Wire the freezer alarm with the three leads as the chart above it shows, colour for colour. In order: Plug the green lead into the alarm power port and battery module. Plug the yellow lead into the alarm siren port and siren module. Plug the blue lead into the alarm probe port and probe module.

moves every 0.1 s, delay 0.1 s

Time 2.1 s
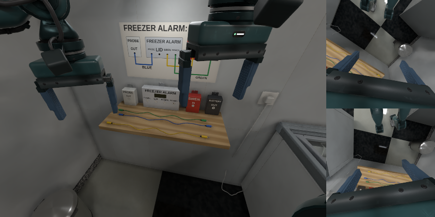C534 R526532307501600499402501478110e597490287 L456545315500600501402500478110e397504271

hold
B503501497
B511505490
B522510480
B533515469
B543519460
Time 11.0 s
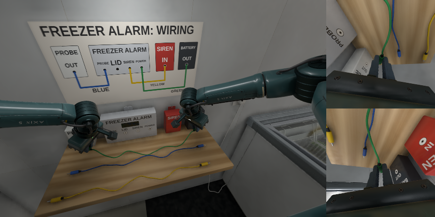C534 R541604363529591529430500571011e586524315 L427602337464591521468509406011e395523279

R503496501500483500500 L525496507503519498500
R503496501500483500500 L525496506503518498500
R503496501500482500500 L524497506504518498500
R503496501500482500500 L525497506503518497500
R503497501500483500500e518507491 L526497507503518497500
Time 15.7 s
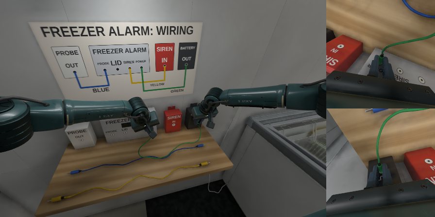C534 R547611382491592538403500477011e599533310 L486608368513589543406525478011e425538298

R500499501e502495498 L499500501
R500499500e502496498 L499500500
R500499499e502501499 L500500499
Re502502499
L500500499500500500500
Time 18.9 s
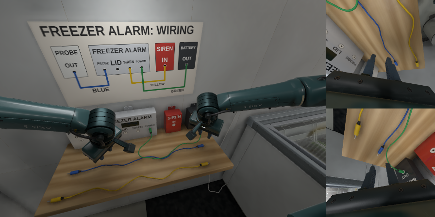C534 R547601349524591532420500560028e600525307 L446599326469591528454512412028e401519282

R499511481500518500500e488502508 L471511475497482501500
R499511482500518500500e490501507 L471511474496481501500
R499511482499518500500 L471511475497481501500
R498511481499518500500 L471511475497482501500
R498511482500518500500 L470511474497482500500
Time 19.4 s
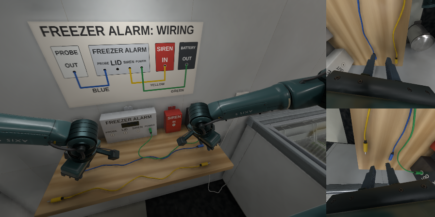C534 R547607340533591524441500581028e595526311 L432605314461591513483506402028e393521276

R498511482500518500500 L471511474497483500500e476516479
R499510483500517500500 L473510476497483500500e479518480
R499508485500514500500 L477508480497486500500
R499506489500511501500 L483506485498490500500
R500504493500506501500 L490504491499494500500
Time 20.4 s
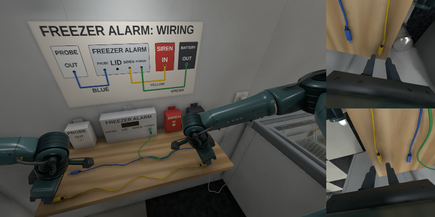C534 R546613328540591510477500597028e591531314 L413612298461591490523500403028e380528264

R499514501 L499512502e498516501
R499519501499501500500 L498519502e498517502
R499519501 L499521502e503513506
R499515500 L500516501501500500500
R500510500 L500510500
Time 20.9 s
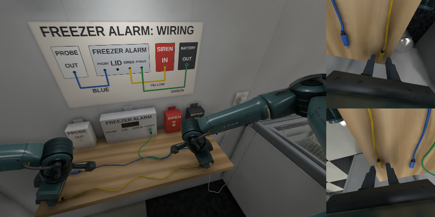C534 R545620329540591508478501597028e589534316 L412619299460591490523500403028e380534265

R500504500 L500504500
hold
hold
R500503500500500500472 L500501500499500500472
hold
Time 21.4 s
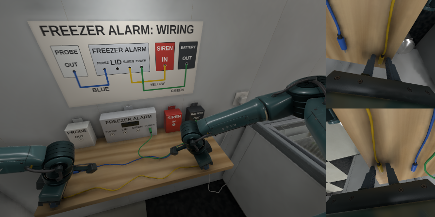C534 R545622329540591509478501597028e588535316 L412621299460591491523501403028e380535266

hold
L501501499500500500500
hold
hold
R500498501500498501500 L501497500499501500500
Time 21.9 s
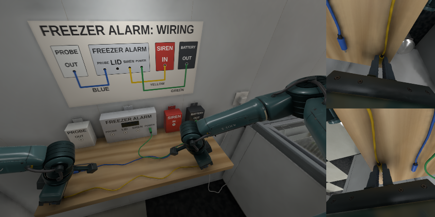C534 R545622329540591508478501597011e588535317 L412620299460591491523501403011e380535266

R500491501500496501500 L504489501499503500500
R499479500501493500500e503485497 L508477504500508500500
R497467500501489500500 L513466505501512500500
R495464501500486500500 L516465507501515500500
R494471503500484500500 L518473509501517500500
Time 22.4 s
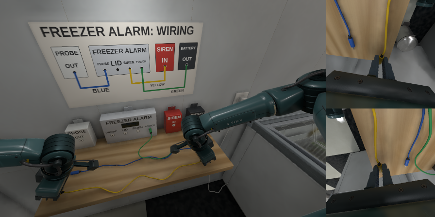C534 R544613329538591514465500594011e590531315 L417611301459591497510501400011e381531266

R494481505500482500500 L518483512502518500500
R493489507501482500500 L519490513503519500500
R493494507501482500500 L519494513503519500500
R493496507501482500500 L519496513503518499500
R493496507501482501500 L518496514503518498500
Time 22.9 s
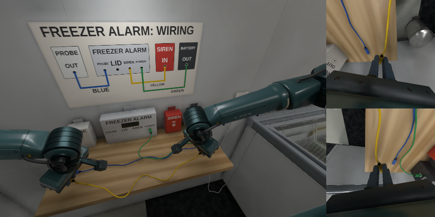C534 R541605332531591526437499578011e593526312 L427603307461591514476505403011e384526269

R493496507501482501500 L518496514502519498500
R493496507500482501500 L519496513502519499500
R493496507500482500500e504495496 L519497513503518499500
R493496507501482500500e505494495 L519497513503518498500
R492496506501482501500 L518496514503519498500e504496502
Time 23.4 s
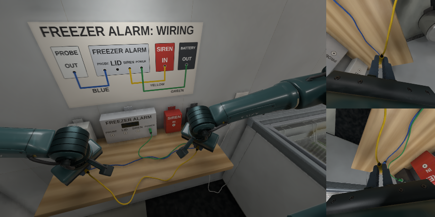C534 R537602336520591535415498553011e595524310 L436601314470591530446510417011e387525272

R492497507500483501500 L519496515502519498500
R492497509500482501500 L522497517502518498500
R490498512500482501500 L525499522502518498500
R488499516501482501500 L529500528501519498500
R486501520501482501500 L532502534501518498500
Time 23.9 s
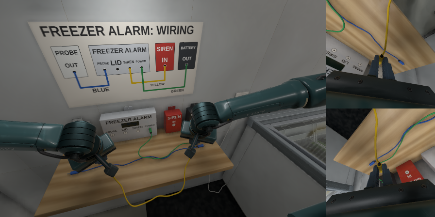C534 R532601341505591540403496522011e598523308 L448600323485590541421514440011e390524275

R483502525500482501500 L535503539501518498500
R481503528500482500500 L536504540501517498500
R480505530500482500500 L536504541501517498500e527506521
R480509531501484501500 L533508540501515498500
R481515532500486501500 L529513539501512498500
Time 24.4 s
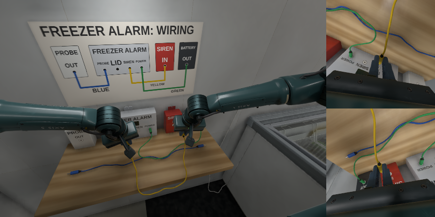C534 R523603355492591539401495490011e595525311 L467601344502590543407517468011e402527285

R484518528500489501500 L522516533501508499500
R489517520 L514515524
R494512510 L507511513
R498505503501500500500 L502505505500500500500
hold
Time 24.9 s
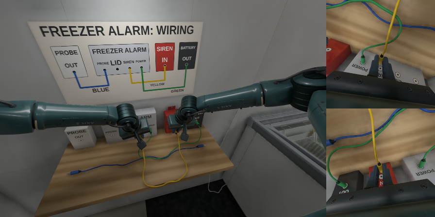C534 R517611366486591538403494478011e587530316 L476608356507590544404518478011e413534293

hold
R500500500
R500500501 L498500501
R501500503 L497500502
R502500504e499498500 L496500503
R502500505e496496501 L496501503
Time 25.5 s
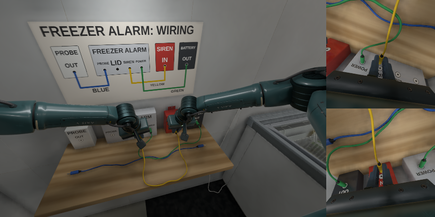C534 R517611366486591539403494477011e587530316 L475608357507590543404518478011e413534293

R501500505e497498501 L496501504
R501499505e498501501 L496500504
R501500505 L497500504
R501500506 L497500504
R500500505 L498500504
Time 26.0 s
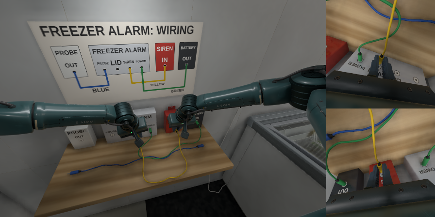C534 R518611369486591539403494478011e586529316 L473608359507590543404518478011e413535292

R499500505 L498500505
R499500505 L499500505
R499500505 L499500505
R499500505 L498500505
R499500507 L498500507
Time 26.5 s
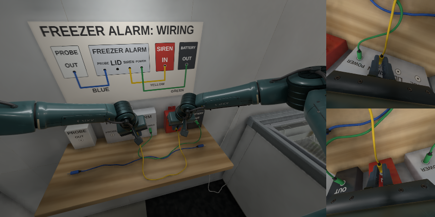C534 R518611371486591538403494477011e585530317 L472608361507590543404518478011e413535293

R499500508500500500500 L498500508
R498500508 L498500508
R498500508 L497500508
R498500510 L497500510
R498499511 L497500511
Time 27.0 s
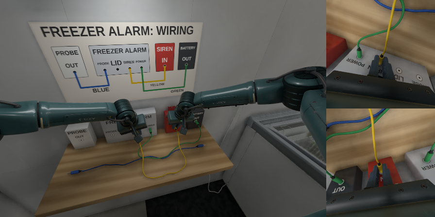C534 R517611373486592537403495477011e584530318 L472608363507590542404518478011e414536294

R497499513 L496500513
L496499512
R498499510
hold
hold
R499500505 L498500505
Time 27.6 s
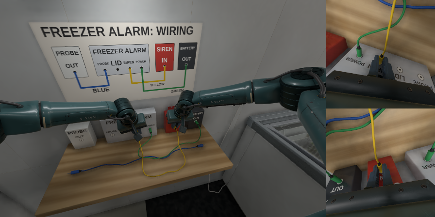C534 R517611375487592536403495477011e583531319 L472608365507591541404518478011e414537294

R500500501 L499500501
R500500500 L500500499
R501500499
L500500499
hold
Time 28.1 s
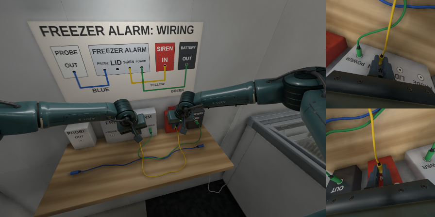C534 R517611374486591538403494477011e584530317 L472608364507590543404518478011e414536293

hold
R500500499500500500517 L500499499500500500517
hold
hold
hold
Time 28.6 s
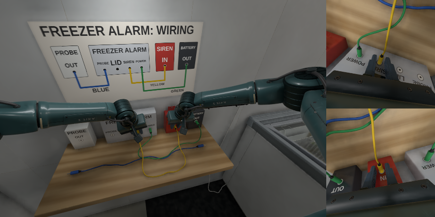C534 R517611373486591538403494477028e584531317 L472608363507590544404518478027e414536293

hold
hold
R501496498 L500497497
R502490494 L501490493
R505481488500502499500 L500481487500498500500
R508474482500506499500 L497474480500494500500
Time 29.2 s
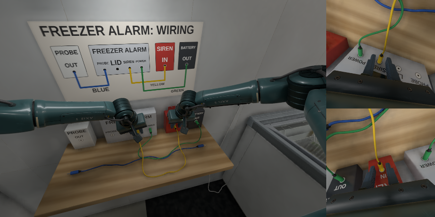C534 R518608372486591538403494477028e585529317 L472606361507590543404518477028e413535292

R512476483500511500500 L490476478500489501500
R514487488500515500500 L483487481499485502500
R514497493500517499500 L478497485498483502500e494488494
R514501495499518499500e499494499 L477500486498482502500
R514500495499518499500 L476500485499482502500
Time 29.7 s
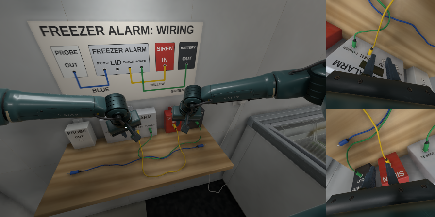C534 R524600365497591541400496501028e590524313 L464598352494590543412516455028e408526289

R514500494500518499500 L477500485499482502500
R514500495500518499500 L476501486498482502500
R515500496500518500500 L477500487498482502500
R515500495500518500500 L477500486498482502500
R515501494499518499500 L477500485498482502500
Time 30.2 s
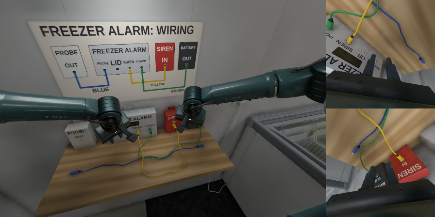C534 R532600362511591539406496534028e590523313 L452598344478591536431512428028e404523286

R514502495499518499500 L477502486498482502500
R514504495499518499500 L477505486498482501500
R514506495500518499500 L477508485498482501500
R514508495500518499500 L477509485498482501500
R514509495499518500500 L477511486498482501500
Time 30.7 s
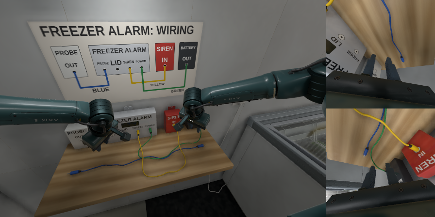C534 R539602360524591533422498563028e590523313 L439600337466591524458508410028e400524284

R514510495499518500500e499502501 L477511486498482501500
R514510495500518500500 L477511485498482501500
R514509495500517499500 L477511486498482501500
R515509495499518499500 L477511486497482500500
R514509495499518500500 L477511485497482500500
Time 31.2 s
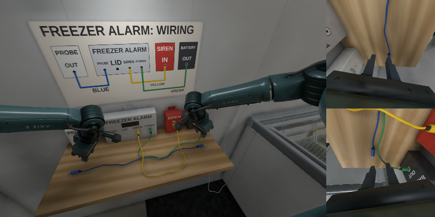C534 R547607357534591522447499585028e590525314 L427606329460591508490504401028e396527281

R513509495499517500500 L478511485498483500500
R513508495499516500500 L479511486498484500500
R511508496499514500500 L482509489498486500500
R509506498500511500500 L487506492499489500500
R505503498500507500500 L492503495499494500500
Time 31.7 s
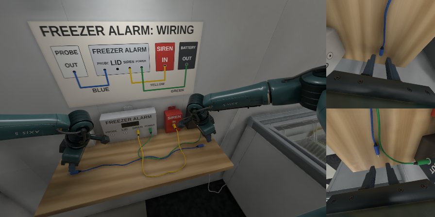C534 R554611354539591510473500596028e590528314 L416611322460591493519501402028e391531277

hold
R500500500
hold
hold
R501507501 L500504501e502499502
R501514501500499500500 L500507501500499500500
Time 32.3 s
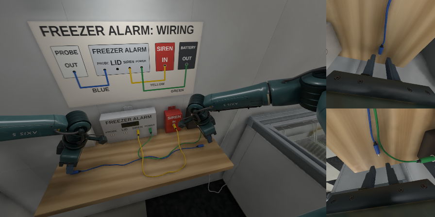C534 R554612354539591509477500597028e591529314 L415612322460591491522500403028e390531276

R501519500 L499510501
R499519500 L499512501
R494516499e495514504 L499512501
R488511497e492512505 L500511501
R483506496e491509505 L500510500
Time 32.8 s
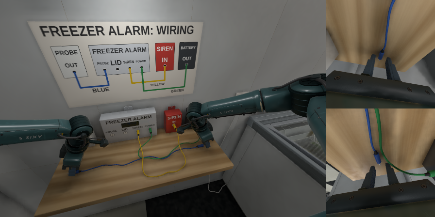C534 R553621354539591509477501597028e589534316 L414617322461591490523500403028e391533278

R482502496e490505505 L500509500
R487502496e491502504 L500507500
R494504498 L500505500
R498503499
L500503500500500500500
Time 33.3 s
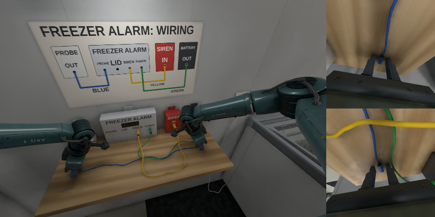C534 R547622352540591509477500597028e585536318 L414621322460591491523500403028e391536279

hold
R499501500500500500500
R499501500500500500473 L500503500500500500472
hold
hold
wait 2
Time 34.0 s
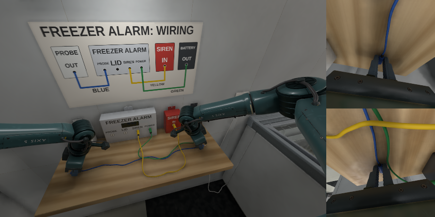C534 R547622352540591509477501597012e584537318 L414621323460591491523501403013e391536279

hold
R500500500 L500502498
R499495496500498500500 L501497495499501499500
R497487489500496500500 L502490491499503499500
R494476480500493500500 L503478488500506500500
R491469474501491500500 L504470485500509500500
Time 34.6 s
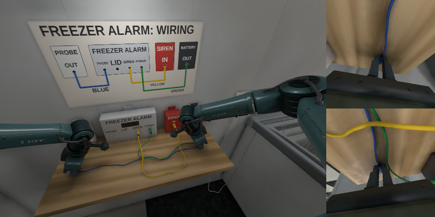C534 R546620350539591510474500597011e586535317 L415619321460591491521500402011e390534277

R486469472501487500500 L504470484501512500500
R480473473502484500500 L504473484501515500500
R477482478502483501500 L504480488501516500500
R475490484503482502500 L503487492502516500500e494489488
R474495488503482502500 L502493496503515500500
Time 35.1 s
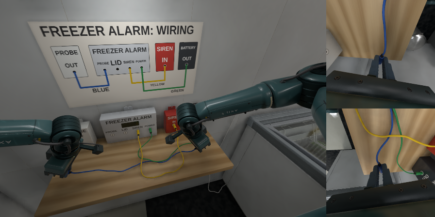C534 R537606337534591523451497587011e588527316 L417605313460591503498502400011e384526269

R473496488503482503500 L502496497503515500500
R473497488503482503500e488493503 L501497497502516499500
R474497488503482503500e488494503 L502497497502516499500
R474496488503482504500 L501497497503515499500
R474496489502482504500 L502497498503516499500
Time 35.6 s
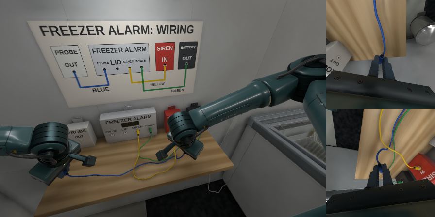C534 R525604331521591536428490568011e581524317 L418602311463591517472506404011e380524263

R474496489502482504500 L502497497503516499500
R473496489502482504500 L502496497503516498500
R473496489502483504500 L501496497502516498500
R471497490502483504500 L501497497502515498500e488511478
R465498495501482504500 L502497498502515498500
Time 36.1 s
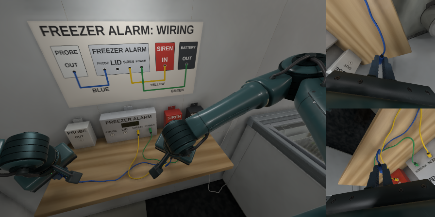C534 R511601325502590544410482541011e577524319 L419601310472591532446512417011e375525253

R459499502501482504500e482500505 L501497500502516498500
R454500510500484504500e476502505 L500498505502516498500
R451502516500486503500e471503505 L499499510502516498500
R450502519500487502500 L497501518502516498500
R450502520500488502500 L495501524502516498500
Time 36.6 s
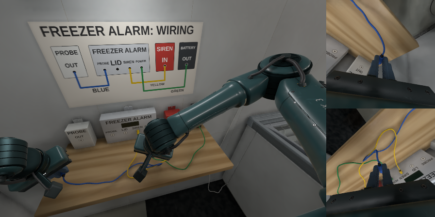C534 R490601326482589543404475512011e565525321 L419599310485590541425517436011e370529243

R450502521500488503500 L494503530501515498500
R451503521500488503500 L494503534501516498500
R451503521500488502500 L493504537501516498500
R452505521501489502500 L493506537501515498500
R455510521500492502500 L493511536501513499500
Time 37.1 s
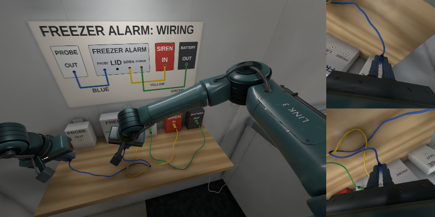C534 R461603338469588536405472488011e549529323 L416601327502589545409521463011e371530246

R461515520500494502500 L493515532501510500500
R471515516500496501500 L495515523501506500500e507504518
R482513511 L497512514e505502512
R492507506 L498507506
hold
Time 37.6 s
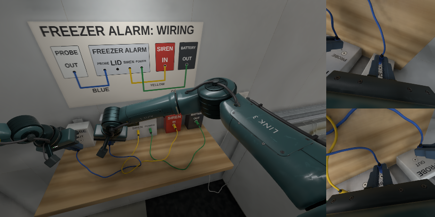C534 R444609347464588532407470478011e534538321 L414607341510589544405522478011e374532255

L500500500
hold
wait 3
R500500501
R501500503 L498500502
R502501504 L496500503
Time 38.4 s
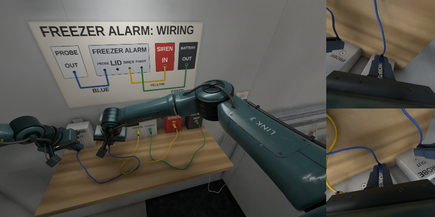C534 R443610348464587533407470478011e533539321 L413608342510589545405522478011e374532256

R502501505 L496501504
R501501505 L497501504
R501500505 L496500504
R501500505 L496500504
R501500505 L497500504
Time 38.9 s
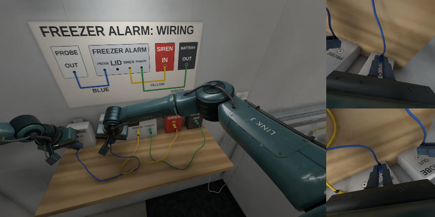C534 R443611350464587533407470478011e534540321 L411608344510589545405522478011e375533256

R500500505 L498500504
R500500505 L498500505
R499500505501500500500 L499500505
R498501505 L499500505
R499500505 L499500505
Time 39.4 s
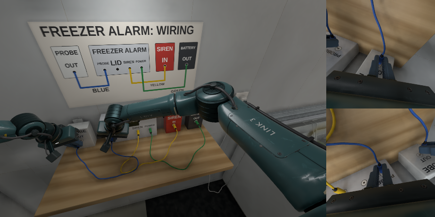C534 R444611353464587533407470478011e534540321 L410609346510589545405522478011e375533258

R499499506 L498500506
R499499507 L498500507
R498499508 L497500508
R498500508 L498500507
R498500509 L497500509
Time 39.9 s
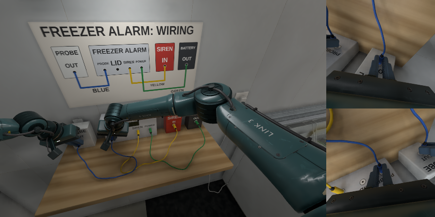C534 R443611355465588533407471478011e532541321 L410609348511589544405522478011e376533260

R498499511 L497500511
R498499512 L496500512
R498499513 L497500511
hold
hold
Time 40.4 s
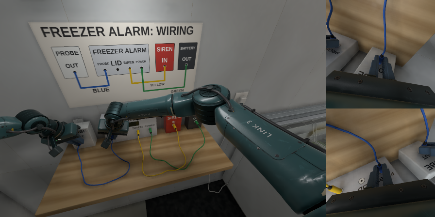C534 R443611357465588532407471478011e532542321 L409609350511590543405522478011e377534262

R499500504 L498500505
R500500500 L500500501
R500500499 L500500499
R501500498 L500500499
L500500499
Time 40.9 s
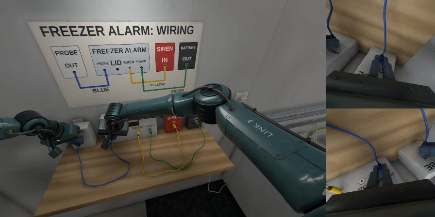C534 R443611356464587533407470478011e532541320 L410609349510589544405522478011e376533260

hold
hold
hold
R500500500500500500500
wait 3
R500500499500500500523 L500500498499500500523
hold
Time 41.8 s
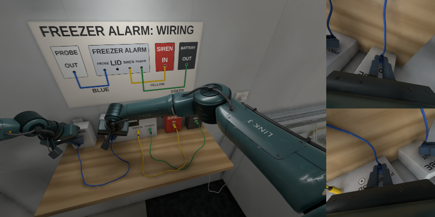C534 R443611356464587534407470478011e532541320 L410609349510589545405522478011e376534260

hold
hold
hold
hold
R500499500 L500499500
R501494496 L501494496
